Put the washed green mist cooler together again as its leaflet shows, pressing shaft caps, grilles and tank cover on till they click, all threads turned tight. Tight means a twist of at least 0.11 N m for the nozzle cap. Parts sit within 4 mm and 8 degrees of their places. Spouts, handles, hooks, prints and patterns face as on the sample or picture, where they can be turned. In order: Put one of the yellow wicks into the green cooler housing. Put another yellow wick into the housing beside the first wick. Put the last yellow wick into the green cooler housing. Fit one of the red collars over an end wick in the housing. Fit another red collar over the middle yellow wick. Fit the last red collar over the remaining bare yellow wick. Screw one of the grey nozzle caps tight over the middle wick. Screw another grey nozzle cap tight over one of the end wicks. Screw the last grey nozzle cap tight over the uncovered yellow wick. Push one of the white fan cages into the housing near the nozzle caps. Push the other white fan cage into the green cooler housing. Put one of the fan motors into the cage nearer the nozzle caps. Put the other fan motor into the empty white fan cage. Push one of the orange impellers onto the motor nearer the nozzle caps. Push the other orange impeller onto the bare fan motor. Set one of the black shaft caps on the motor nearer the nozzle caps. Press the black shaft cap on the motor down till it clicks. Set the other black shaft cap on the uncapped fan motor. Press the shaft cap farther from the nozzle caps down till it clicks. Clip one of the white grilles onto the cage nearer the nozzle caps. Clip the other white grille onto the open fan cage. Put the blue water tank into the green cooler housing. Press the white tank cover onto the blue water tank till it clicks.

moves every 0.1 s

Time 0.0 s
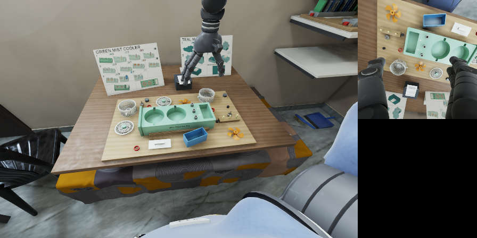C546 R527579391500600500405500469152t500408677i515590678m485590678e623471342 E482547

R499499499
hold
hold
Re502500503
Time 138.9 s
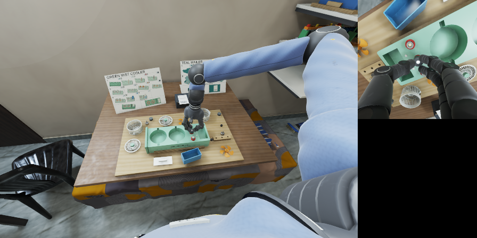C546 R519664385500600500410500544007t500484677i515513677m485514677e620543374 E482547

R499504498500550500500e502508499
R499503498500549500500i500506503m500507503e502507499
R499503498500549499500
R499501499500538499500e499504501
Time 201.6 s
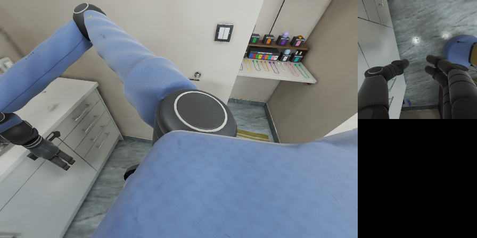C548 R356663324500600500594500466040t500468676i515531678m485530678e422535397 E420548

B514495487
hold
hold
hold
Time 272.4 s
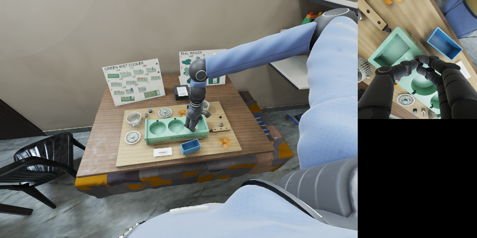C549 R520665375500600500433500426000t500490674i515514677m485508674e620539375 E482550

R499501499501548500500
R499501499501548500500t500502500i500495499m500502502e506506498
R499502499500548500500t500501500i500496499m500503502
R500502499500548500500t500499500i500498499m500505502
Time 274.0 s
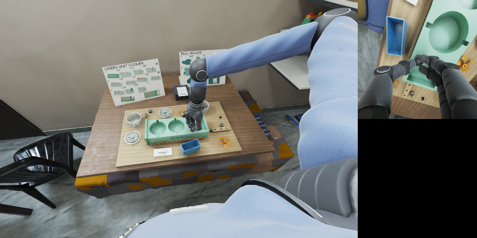C550 R520663374500600500449500586008t500484676i515514678m485515678e620539374 E482550

R501498500500457500500
R500498500500454500500
R500499500500454500500e500497499
R500499500500453500500
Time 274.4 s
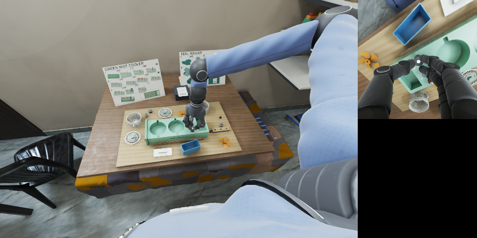C550 R520664375500600500406500534008t500484676i515514678m485515678e620537374 E482550

R499499500500453500500
R499499500500453500500e501498499
R499498500501452500500
R499498500501453500500e500496499
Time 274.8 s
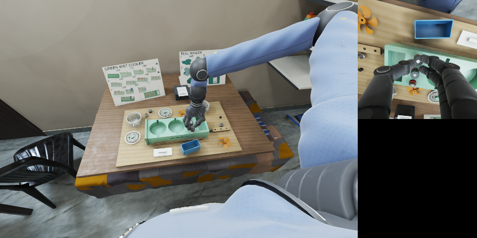C550 R520663375499600500407500464008t500484676i515514678m485515678e620535374 E482550

R499499500500454499500
R499499500500455499500
R498499499500454500500
R498499499500454500500
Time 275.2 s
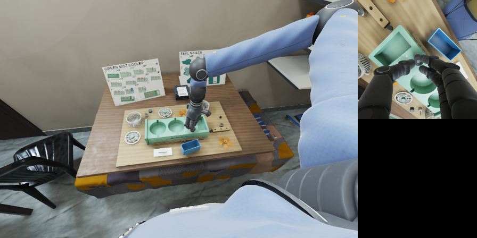C550 R520663376500600500451500413008t500484676i515514678m485515678e619534375 E482550

R498498499500453500500
R498498499500453500500
R498499499500453500500
R498499499501452500500e499496500
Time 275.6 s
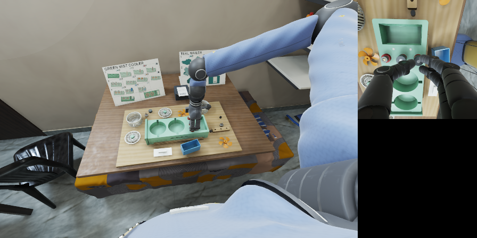C550 R520663376500600500519500402008t500484676i515514678m485515678e618534375 E482550

R498499498501451500500
R498498498500451500500e498495500
R498499498500451500500
R498498498500452500500
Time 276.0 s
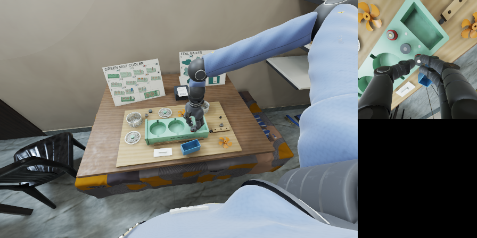C550 R519664375500600500580500440008t500484676i515514678m485515678e616531376 E482550

R499499497500451500500e500496499
R499498497500450500500
R499498497500450500500e500495499
R499498498500451500500
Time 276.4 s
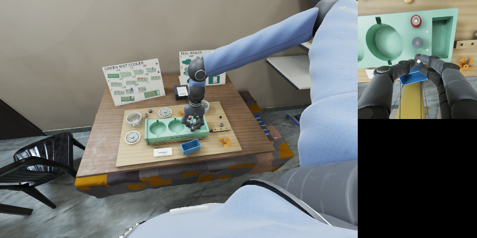C550 R519663375500600500599500510008t500484676i515514678m485515678e615529376 E482550

R500499498500452500500e501496499
R500499497500453500500
R499499498500467500500
R499499498500487500500
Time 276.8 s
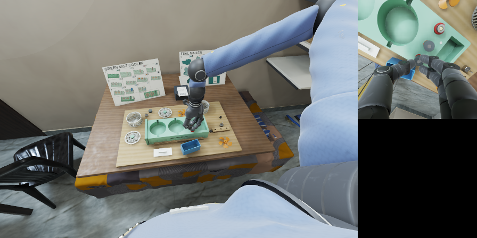C550 R519663374500600500579500562008t500484676i515514678m485515678e614527376 E482550

R500499499500497500500
R500498499
hold
R499502498501501500500
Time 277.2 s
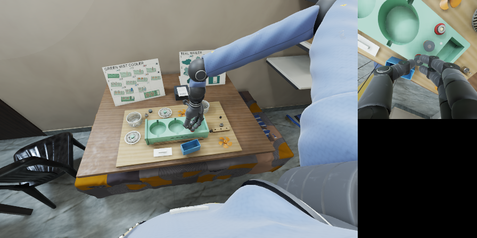C550 R519663374500600500578500562008t500484676i515514678m485515678e615527376 E482550

R499506498500502500500e504512500
R499505499500510500500e509521499
R499505499500520500500e509521499
R499505499500532500500m500500501e505514500
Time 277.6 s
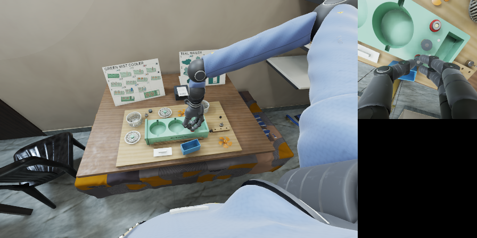C549 R519664375500600500590499545007t500484676i515514677m485514677e616532376 E482550

R498505499500543500500i500501501m500500501e505511500
R498504500500548501500e507512498
R499504500500550501500e506511498
R499505499500550501500i500502501e507510498
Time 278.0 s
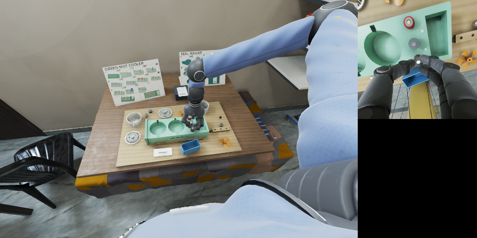C549 R519665376501600500597499476008t500484677i515514677m485515677e616535376 E482550

R499505499500550501500e506509498
R500505500500550501500i500502502m500500502
R500505500501549501500e504504498
R500505499501548500500e503502499
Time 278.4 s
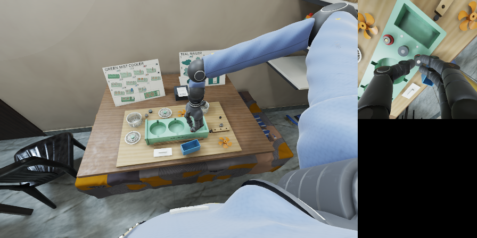C549 R519665376500600500556500417008t500484677i515514678m485514678e617536376 E482550

R500505499500548500500e506506498
R501505499500549501500e509510496
R501505499501550500500e506510498
R501505499501550500500e506509498
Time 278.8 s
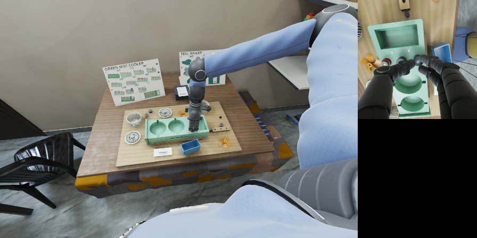C549 R520664376500600499496499400007t500484677i515514678m485513678e618537376 E482550

R501505499501549500500m500502502e505508498
R501505498501549500500m500503502
R501505498501548500500i500503502
R501505498501548500500e505509498
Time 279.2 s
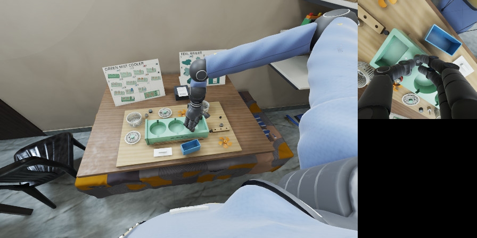C549 R520664376499600500425499434007t500484677i515513678m485512678e620539375 E482550

R501505498500548499500m500504502e501507500
R501505497500547499500m500505502e501507500
R500505497500548499500i500504502e504510499
R501505497501548499500i500505502m500506502e504510499
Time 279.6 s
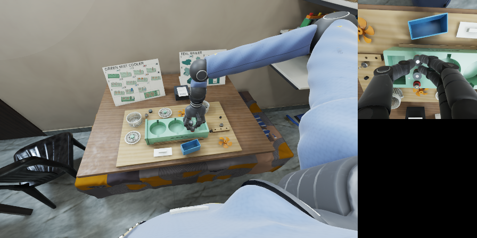C549 R520664375499600500400499498006t500484677i515512678m485513678e621540374 E482550

R501505497500548499500e501507500
R500505497500548499500i500506502m500506502e502508500
R499505497500548499500e502510500
R499505497500547499500e500508501
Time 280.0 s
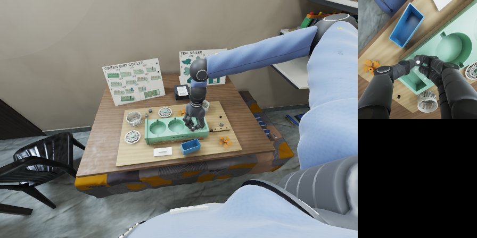C549 R520664375499600500423499564007t500484677i515513677m485514677e622542374 E482550

R499505498500547499500i500507503e501507501
R499505498500548500500e502507499
R499502497499536500500i500508503m500506503
R500498498499517500500
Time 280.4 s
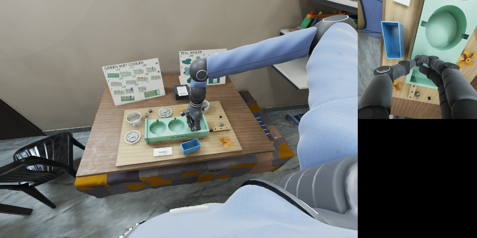C549 R520663374499600500469499595009t500484677i515515678m485516678e622543374 E482550

R500497499499497499500i500507503
R500497499500482499500i500499500m500501501
R499497498500470500500i500496498m500497499
R500498498500460500500i500495498m500496498e502495499
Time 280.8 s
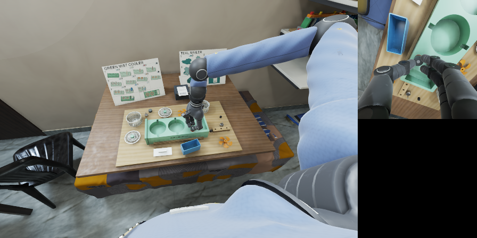C550 R520663374500600500441500581011t500484677i515517679m485517679e622543374 E482550

R501499499500455500500m500496498
R500499500500453500500m500498499
R500500500500453500500e503499498
R500498501500453500500
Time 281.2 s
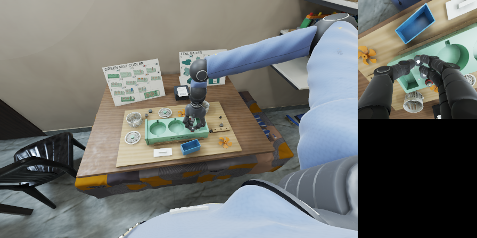C550 R520664375500600500403500523009t500484677i515515678m485515678e622541374 E482550

R500498500500453499500
R499498500501453500500e501496499
R498499500500452500500
R498499500500452500500
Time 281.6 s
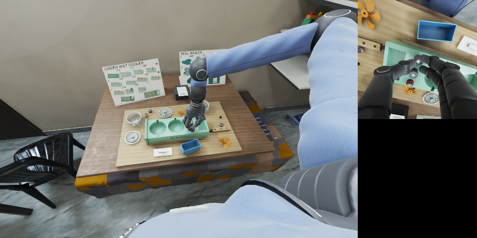C550 R520663375500600500411500454009t500484677i515515678m485515678e621539374 E482550

R499499500500454500500e501497499
R499499500500454500500
R498498499500453500500e500497500
R498498499500452500500
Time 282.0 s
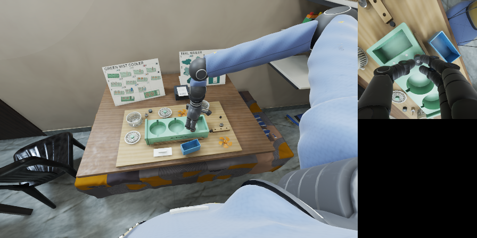C550 R520663376500600500462500407009t500484677i515515678m485515678e620538374 E482550

R498499499501453500500e499496500
R498500499501453500500
R498498499500453500500e498496500
R498498498500452500500
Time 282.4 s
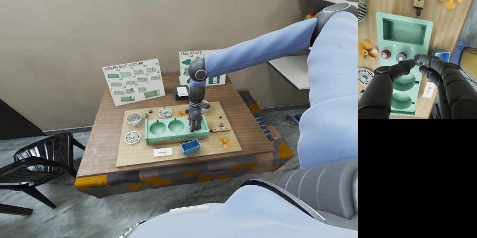C550 R519664376500600500531500405009t500484677i515515678m485515678e618536375 E482550

R498499498500451500500e499496500
R498499498500452500500
R498498498500453500500
R499499497500452500500e502505499
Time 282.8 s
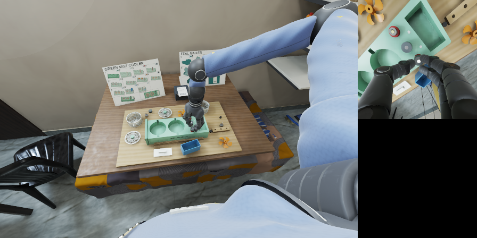C550 R519664375500600500586500449009t500484677i515515678m485515678e617534375 E482550

R499499497500451500500
R499499497500450500500
R499498498501451500500e501496499
R500498498501452500500
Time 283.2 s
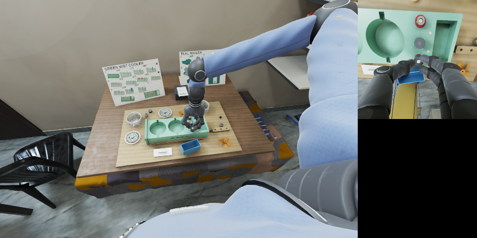C550 R519663375500600500598500521009t500484677i515515678m485515678e617534375 E482550

R500498497500453500500
R500499497500460500500e500497499
R499499498500478500500
R499499499
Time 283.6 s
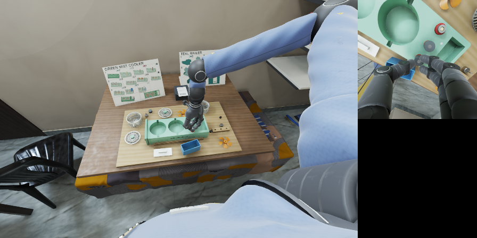C550 R519664374500600500578500562009t500484677i515515678m485515678e616532376 E482550

R500499499500499500500
hold
hold
hold
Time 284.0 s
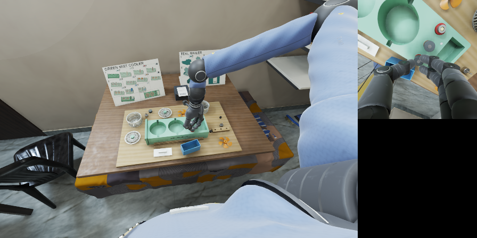C550 R519664374500600500578500563009t500484677i515515678m485515678e617532375 E482550

R499498499500508500500
R499498499500516500500
R499498499500524500500
R499499500500531500500
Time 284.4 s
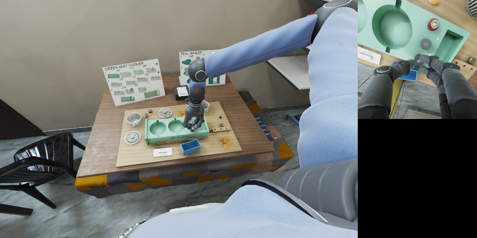C550 R519663375500600500592500539009t500484677i515515678m485515678e617533375 E482550

R499499500500534500500e502503499
R499499499500533500500
R499502499500521500500
R499506499500510500500
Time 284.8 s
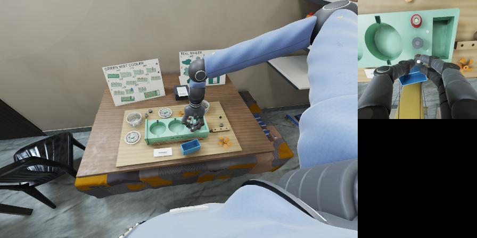C550 R519664375500600500600500501008t500484677i515514678m485515678e618535375 E482550

R499504499500513500500
R499504499500522500500
R499503499500534500500m500499500e503506499
R499503499500543500500
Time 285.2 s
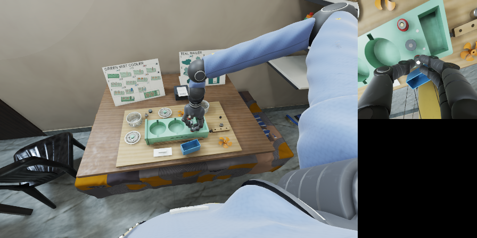C549 R519664376500600500592500462008t500484677i515512676m485516679e617536376 E482550

R499502499500547500500i500503502m500498499
R500502499500549500500i500504503m500497499e507509498
R500502498500549501500
R500502498500549501500i500506504m500496499e506507497
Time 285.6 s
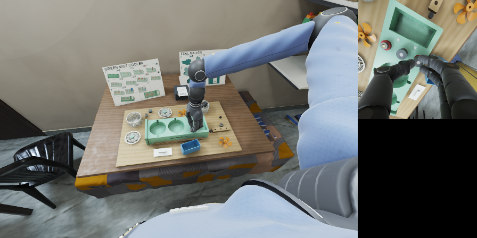C549 R520665376500600500544500410007t500484677i515511676m485516679e619538375 E482550

R500502499500549501500
R499502499500549500500i500508504
R500503499500548500500i500508504m500495498e505507498
R500503499501549501500i500509504
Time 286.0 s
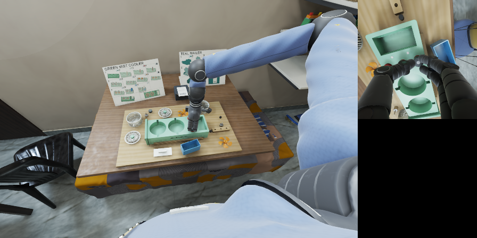C549 R520664376501600500472500404008t500484677i515512677m485516679e619540375 E482550

R500503498501549501500
R500503498501549501500i500509505e506508497
R500503499500549500500i500511505m500495497
R500503499500548500500m500494497
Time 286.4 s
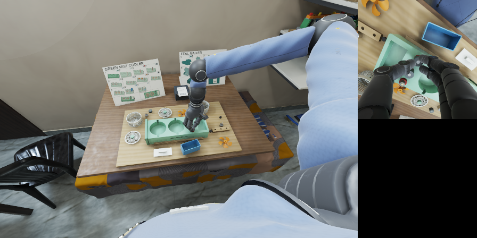C549 R520665376500600499415500447007t500484677i515513677m485515678e621542375 E482550

R501503498501548500500i500511505e506507497
R501503497501548500500i500511505
R501503497501546500500
R500503497501546499500i500512505e502507500
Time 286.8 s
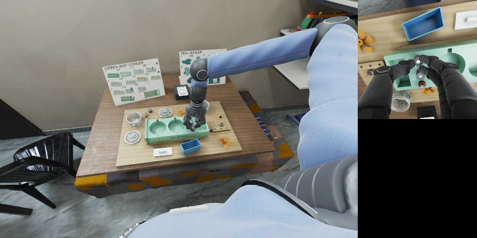C549 R520664375499600500401499515007t500484677i515513678m485513677e623544374 E482550

R500504496500547499500
R499504497500547499500i500512505m500502501e499505501
R499504497500547499500m500504502e502506500
R498504498501546500500i500512504e502506499
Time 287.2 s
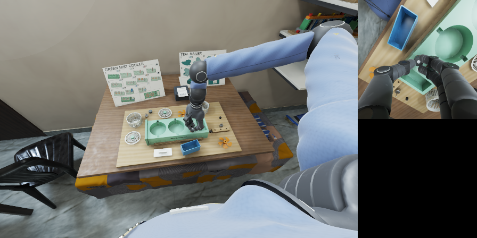C549 R520664375499600500435500576006t500484677i515513678m485513677e622545374 E482550

R499504498500547500500e501508499
R499502498500536499500i500513505e499502501
R499498499500518499500i500513504e497494501
R500496499500499499500i500513504e499488500
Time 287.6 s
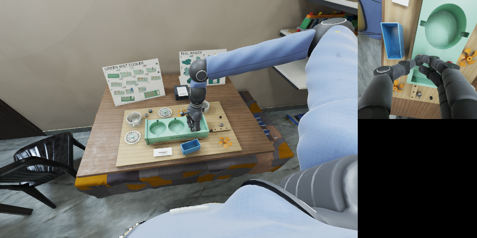C549 R520664374500600500470500595011t500484677i515521681m485514678e622545374 E482550

R500497499500484500500i500509503e497485500
R500498499500472500500i500494498
R500498499500461500500i500490496
R500498499500455500500e503498498
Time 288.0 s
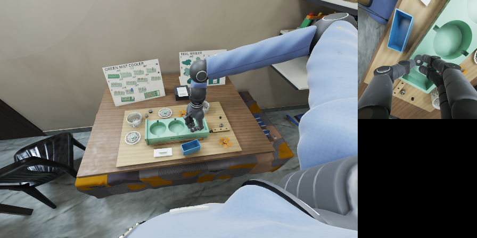C550 R520664374500600500430500571010t500484677i515518679m485514678e621541374 E482550

R500498500500454500500i500495498
R500498500500453500500
R500499500500453500500e501496499
R499499500501453500500
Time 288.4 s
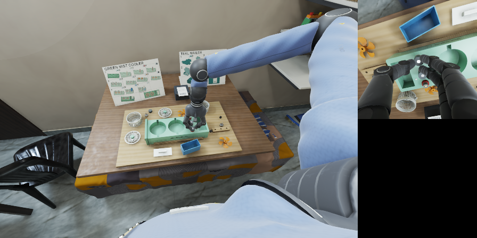C550 R521664375500600500400500509008t500484677i515515678m485514678e621539374 E482550

R499498500501453500500
R499499500500454499500e501497500
R499499500500454499500
R499499500500453500500e498495500
